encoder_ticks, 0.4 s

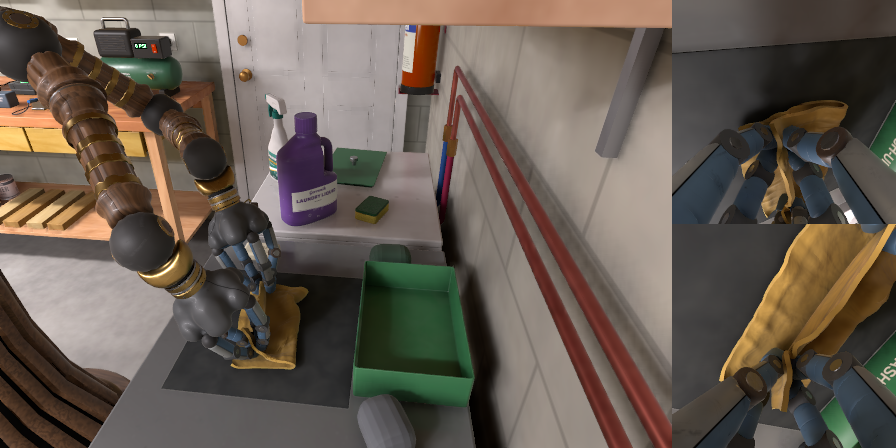R joints -62 84 121 96 133 58 117, 732 28 34, 37 29 -88, 91 7 41, 0, tips 0 -10 184, 8 6 176, -6 7 178, -13 -10 182. L joints 63 49 -100 112 36 -72 -77, 688 178 35, 44 -18 -88, 58 81 12, 2, tips 0 9 180, 12 -4 181, 1 -12 181, -11 2 182. Torso joints 434. Base. Camera 1006 -459 610, -21 82 -52, 97 25 0
1341,3006,3420,3144,3566,2706,3376,0,0,-10,184,8,6,176,-6,7,178,-13,-10,182,2766,2605,916,3317,2452,1230,1176,2,0,9,180,12,-4,181,1,-12,181,-11,2,182,434,0,0,2048

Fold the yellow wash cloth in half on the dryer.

1339,3002,3420,3152,3591,2707,3357,0,0,-19,179,21,2,176,-2,20,176,-19,-5,177,2775,2598,902,3334,2425,1231,1186,5,0,21,178,22,0,178,0,-24,179,-21,0,179,434,0,0,2048
